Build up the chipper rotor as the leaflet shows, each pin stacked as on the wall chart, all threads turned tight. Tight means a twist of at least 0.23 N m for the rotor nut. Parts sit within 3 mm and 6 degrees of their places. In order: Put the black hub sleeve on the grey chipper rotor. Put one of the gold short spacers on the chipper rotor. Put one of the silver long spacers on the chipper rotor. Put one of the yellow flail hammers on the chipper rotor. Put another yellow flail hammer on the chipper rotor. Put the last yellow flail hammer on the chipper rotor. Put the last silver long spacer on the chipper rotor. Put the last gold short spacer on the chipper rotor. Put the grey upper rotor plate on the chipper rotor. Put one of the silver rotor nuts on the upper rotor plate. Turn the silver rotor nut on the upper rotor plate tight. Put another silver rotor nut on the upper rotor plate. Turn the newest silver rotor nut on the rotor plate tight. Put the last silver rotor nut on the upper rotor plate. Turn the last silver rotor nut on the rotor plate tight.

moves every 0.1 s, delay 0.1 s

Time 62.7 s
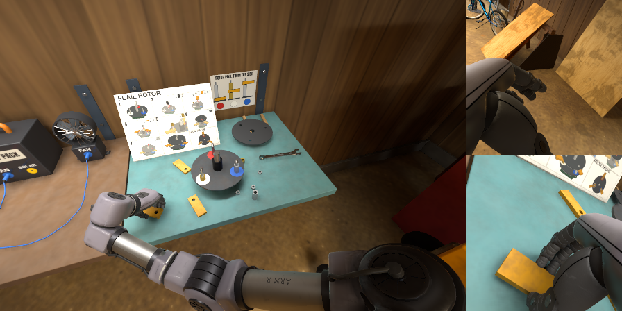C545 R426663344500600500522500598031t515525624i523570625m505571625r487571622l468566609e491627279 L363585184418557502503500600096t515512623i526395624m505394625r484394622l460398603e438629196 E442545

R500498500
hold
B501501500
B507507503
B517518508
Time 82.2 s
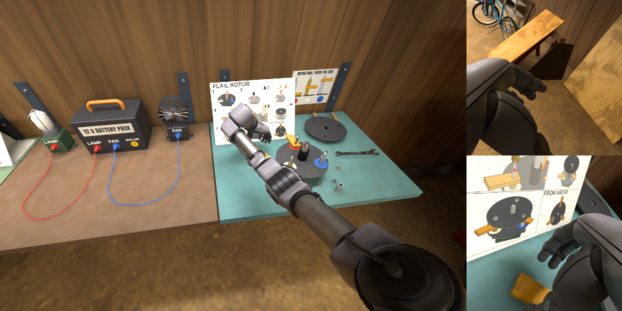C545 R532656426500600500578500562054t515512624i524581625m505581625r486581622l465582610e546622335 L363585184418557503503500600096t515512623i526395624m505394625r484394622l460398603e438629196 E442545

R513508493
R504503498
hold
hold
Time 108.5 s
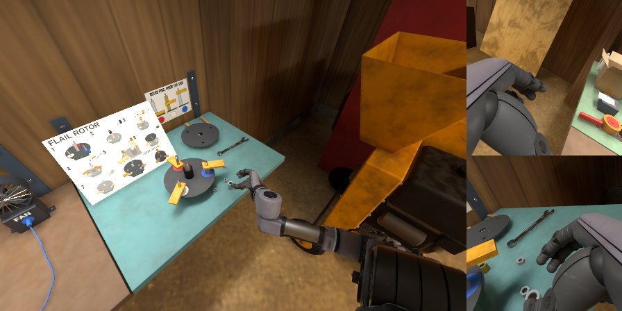C545 R508669380427555541549499587043t515518625i523576626m505575625r489540566l473537559e599645295 L363585184418557502503500600096t515512623i526395624m505394625r484394622l460398603e438630196 E442545

Rt500502500i500498500m500499500r500499500
Rt500499500
R500500501500500500500m500499500r500501500
hold
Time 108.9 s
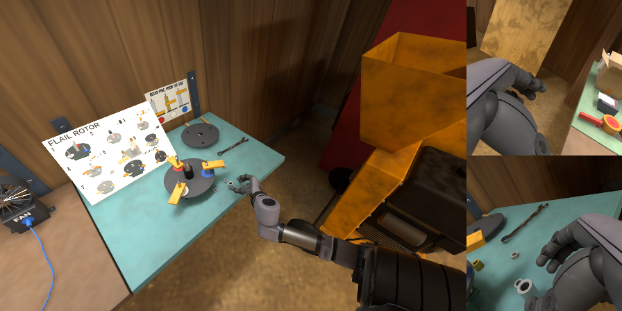C545 R508672380426553542550500587038t515520624i523573626m505574625r489540566l473537559e599645294 L363585184418557502503500600096t515512623i526395624m505394625r484394622l460398603e438630196 E442545

hold
R495505503
R488510507i500498500m500499500
R484513508t500504500i499495500m500495500
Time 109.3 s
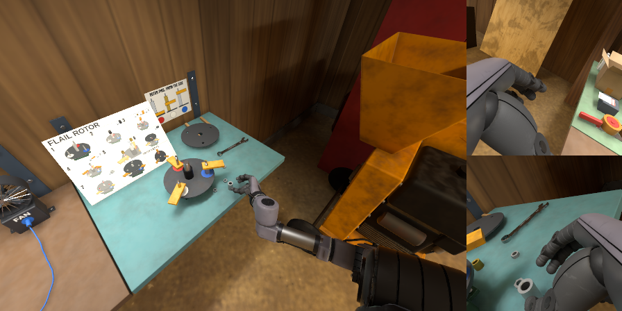C545 R505674381426553542550500587038t515520624i523573626m505573625r489540566l473537559e594648293 L363585184418557502503500600096t515512623i526395624m505394625r484394622l460398603e438630196 E442545

R486511507
R492507504t500504500
R498503502t500501500i500498500
Rt500505499i500496499m500497499r500500499l500501499
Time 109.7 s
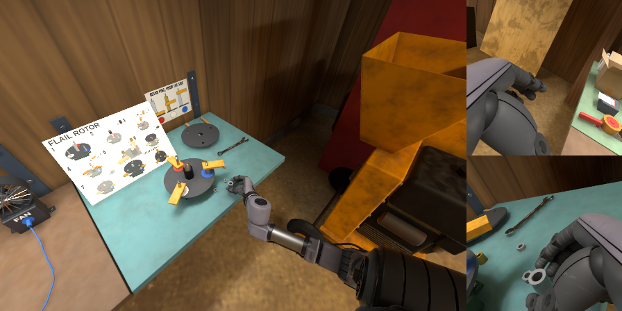C545 R501677383426553542550500587029t515524624i522568626m505568625r489540566l473537559e589651292 L363585184418557502503500600096t515512623i526395624m505394625r484394622l460398603e438630196 E442545

Rt500501500i500498500m500498500r500499500l500501500
Rt500503500i500496500m500495500
Rt500506501i500496501m500493501l500500501
Rt500509500i500495500m500496500
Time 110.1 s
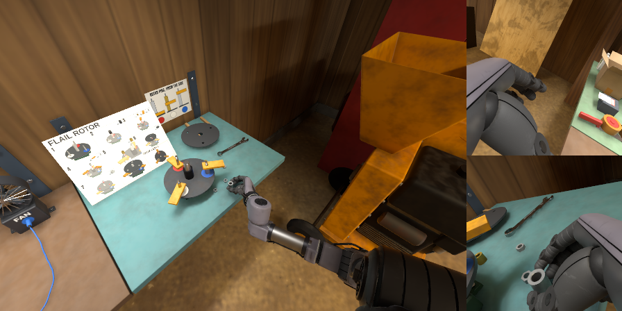C545 R501677383426553542550500587020t515528624i522564626m505563625r489540566l473538559e589651292 L363585184418557503503500600096t515512623i526395624m505394625r484394622l460398603e438630196 E442545

Rt500503501i499494500m500499500
Rt500504498i500496498m500496498r500501499l500500499
Rt501511496i500494497m500493497r500500497l500500497
Rt502517494i499493497m500491496
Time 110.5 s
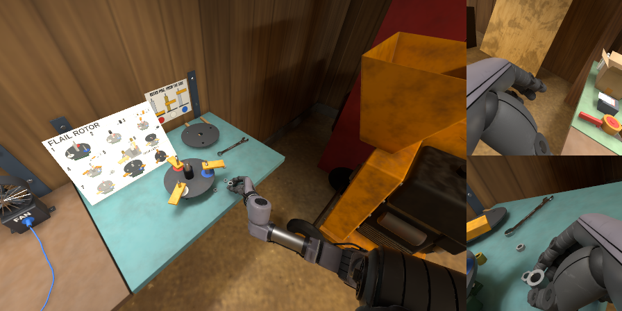C545 R502677383426553542550500587017t515529624i522561625m505561625r489540565l473538558e589651292 L363585184418557503503500600096t515512623i526395624m505394625r484394622l460398603e438630196 E442545

Rm500493497r500500497l500500498
Ri499492498m500492497r500500497l500500498
Rr500500497l500500498
Rt501515495r500500497l500500498
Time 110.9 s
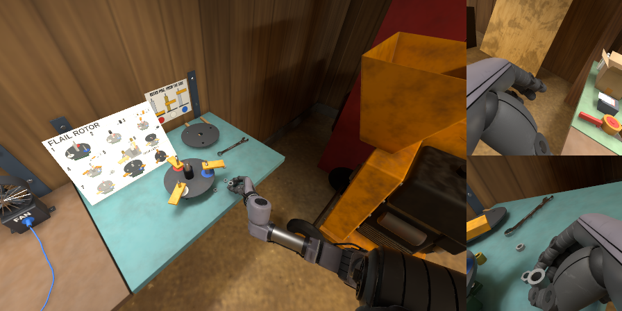C545 R501677383426553542550500587015t515531624i522561625m505561625r489540561l473538555e589651292 L363585184418557502503500600096t515512623i526395624m505394625r484394622l460398603e438630196 E442545

hold
R500498500r500501497l500501498
R500488500
R500474501500498500500
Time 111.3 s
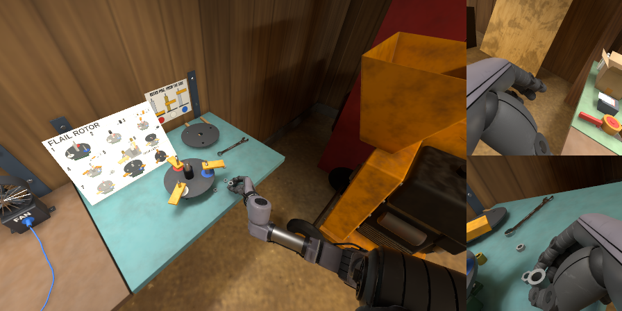C545 R502676383426553542550500587015t515531624i522561625m505561625r488541557l473539553e589650293 L363585184418557502503500600096t515512623i526395624m505394625r484394622l460398603e438630196 E442545

R500457502500496500500r500501499l500501498
R500447502501494499500
R496444504501492499500
R489444508500491499500r500502499l500501499
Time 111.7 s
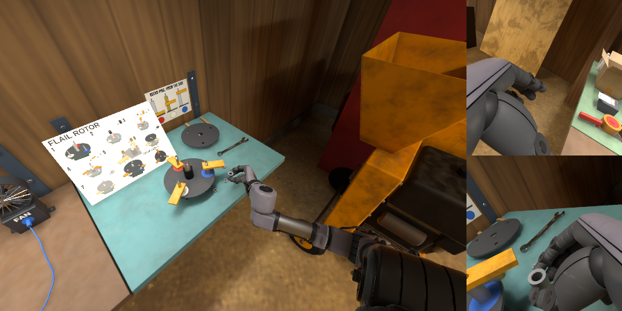C545 R501655384423553536542499591015t515531624i522561625m505561625r488542556l472540551e599638306 L363585184418557503503500600096t515512623i526395624m505394625r484394622l460398603e438630196 E442545

R479451515500490499500
R469458520500489499500
R462465524500489499500
R457470527500489499500
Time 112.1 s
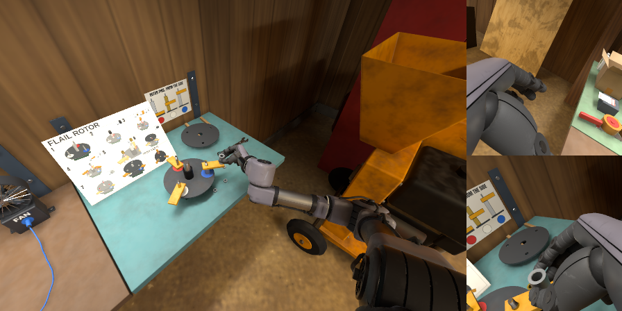C545 R489636391420555523527499596015t515531624i522561625m505561625r488543556l472540551e592631320 L363585184418557502503500600096t515512623i526395624m505394625r484394622l460398603e438630196 E442545

R455473529501489499500
R455473529501489499500
R455473530501490499500
R456475529500490499500
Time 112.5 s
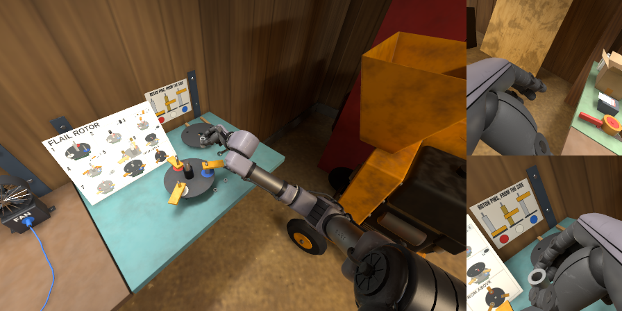C545 R470625403418556510511498599015t515531624i522561625m505561625r488543556l472540551e563635325 L363585184418557502503500600096t515512623i526395624m505394625r484394622l460398603e438630196 E442545

R456475528500490499500
R458475527501490499500
R464479523501492499500
R473485516501494499500
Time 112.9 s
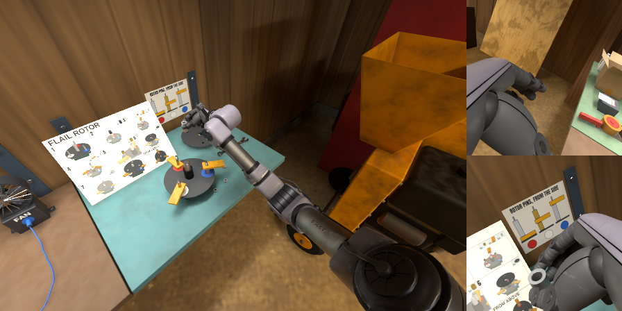C545 R453614414418557498496498600015t515531624i522561625m505561625r488543556l472540551e538626331 L363585184418557502503500600096t515512623i526395624m505394625r484394622l460398603e439630196 E442545

R484493508
hold
hold
R500501500
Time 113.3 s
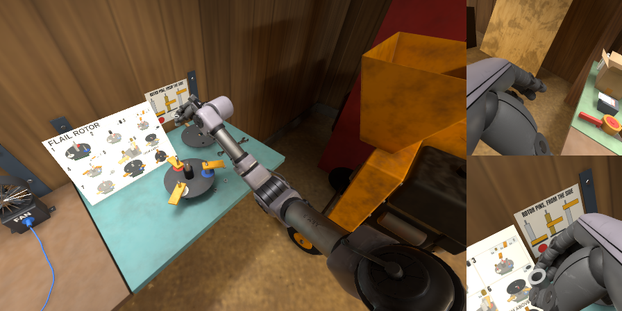C545 R449613416418558496493497600015t515531624i522561625m505561625r488543556l472540551e532622332 L363585184418557502503500600096t515512623i526395624m505394625r484394622l460398603e438630196 E442545

hold
R500503500 L500503500
R500509500e501508500 L500508500e500508500
R501515500e500515501 L500515500e499515501
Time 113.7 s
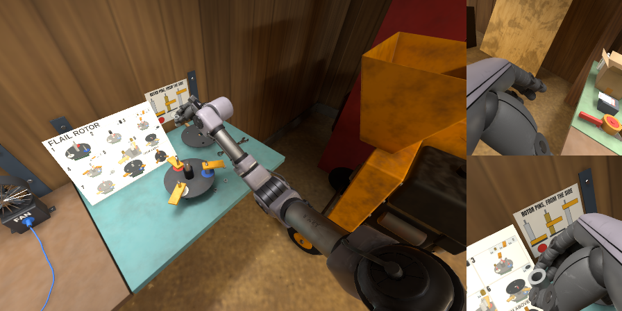C545 R449613416418557496494497600015t515531624i522561625m505561625r488543556l472540551e532622331 L363586184418557503503500600096t515512623i526395624m505394625r484394622l460398603e439630196 E442545

R500521500e500521501 L500521500e500521500
R500524500e501522500 L500525500e502524499
R500525500e501522499 L500525500e502524499
R500522500e501521500 L500522500e501522500
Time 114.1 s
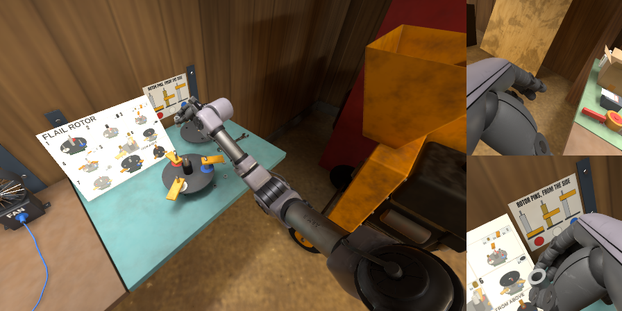C545 R449615416418558496494497600015t515531624i522561625m505561625r488543556l472540551e533622331 L363587184418557502503500600096t515512623i526395624m505394625r484394622l460398603e439631196 E442545

R500520500e500520500 L500520500e500520500
R500520500e500520500 L500520500e500520500
R500519500e500519501 L500519500e499519501
R500519500e500519501 L500519500e499520501
